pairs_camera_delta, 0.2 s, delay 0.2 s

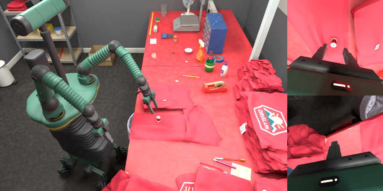R -204 278 1296, 38 74 55, 28 -66 69, 0. L 83 107 1595, 38 79 48, 48 -61 63, 60. Base. Camera 1275, -5 -73 -68

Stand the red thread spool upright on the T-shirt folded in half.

R: position x=+0 y=-1 z=+0 rotation rx=+0.0 ry=+0.1 rz=+0.0 | L: position x=-49 y=-58 z=-3 rotation rx=+0.8 ry=+0.7 rz=+2.7 | base forward=+0 left=+0 turn_left=+0.0
